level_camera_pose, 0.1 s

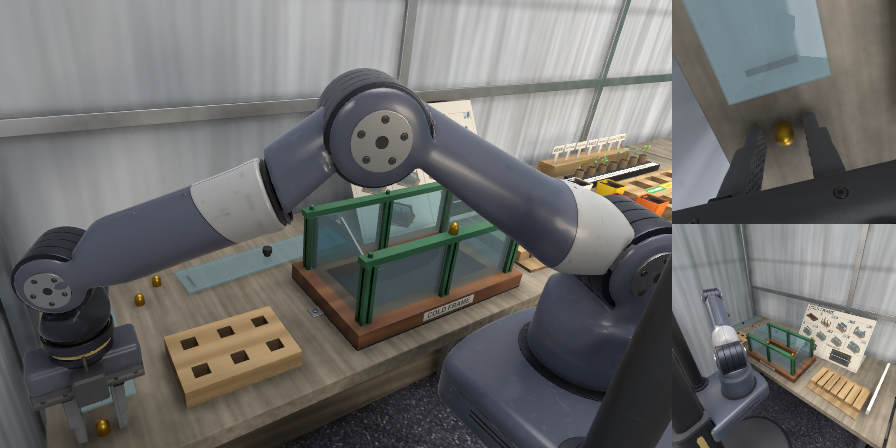R -259 489 383, 0 100 0, 85 0 52, 34. Base. Camera 504, 3 46 89, 100 -6 0
R435622346500600500585500552034 B500500500

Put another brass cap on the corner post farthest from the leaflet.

R435622346500600500585500552000
